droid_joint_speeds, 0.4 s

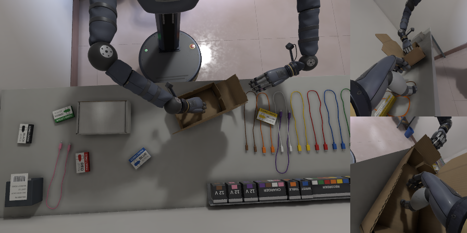R joints 92 7 -123 70 -35 35 102, 542 76 819, 13 4 -99, -27 96 1, 45, tips 18 19 125, 22 80 126, 4 78 125, -12 78 122, -28 81 110. L joints 34 77 -54 77 156 -70 -105, 455 395 867, 14 -48 -86, -25 83 -50, 58, tips 15 -12 125, 21 -84 126, 4 -86 125, -13 -84 122, -28 -86 110. Torso joints 664. Base. Camera 712 -42 1778, -14 2 -99, 9 100 1

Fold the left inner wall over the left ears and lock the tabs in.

[-0.02, 0.02, 0.03, -0.04, -0.01, 0.08, -0.10, 0.51, -0.003, -0.002, 0.000, 0.000, -0.002, 0.000, 0.000, 0.000, 0.000, 0.000, 0.000, 0.000, 0.000, 0.000, 0.000, 0.03, -0.07, 0.02, 0.02, -0.02, 0.06, 0.05, 0.43, 0.001, 0.002, -0.001, 0.000, 0.001, 0.000, 0.000, 0.007, 0.001, 0.000, 0.000, 0.000, 0.000, 0.000, 0.000, 0.001, 0.000, 0.000, 0.000]
